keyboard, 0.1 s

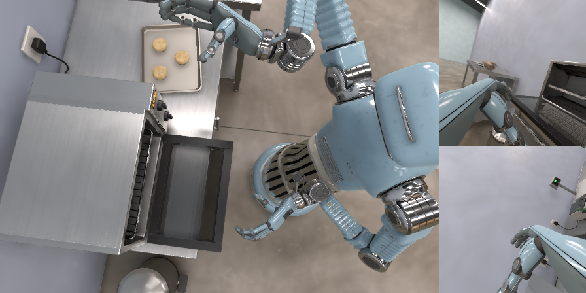R -70 543 350, -77 -17 -61, -61 -7 79, 108, tips 16 23 126, 25 155 127, 7 155 127, -11 156 122, -28 156 103. L 100 1056 -18, -80 52 31, 46 19 87, 108, tips 16 -23 126, 25 -155 127, 6 -155 127, -11 -156 122, -28 -156 103. Camera 2092, 0 98 20, 100 0 0

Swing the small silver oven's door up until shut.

L> d9 f23 w5 e3 l3
